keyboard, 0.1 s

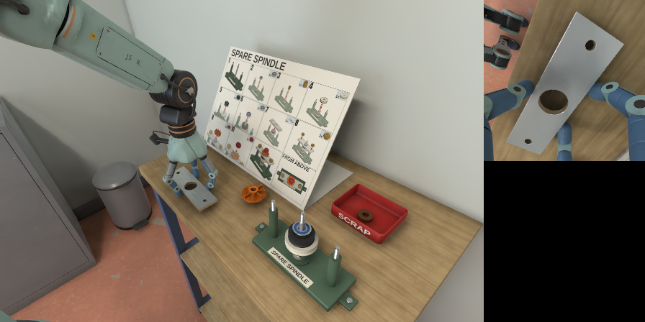R -157 459 542, 0 100 -1, 80 1 60, 63, tips 0 -46 147, 33 19 147, -30 18 147. Base. Camera 486, -5 59 80, 100 9 0

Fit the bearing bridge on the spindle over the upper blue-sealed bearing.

> x19 thumb 0 6 -2 index -7 -4 -2 middle 5 -3 -2
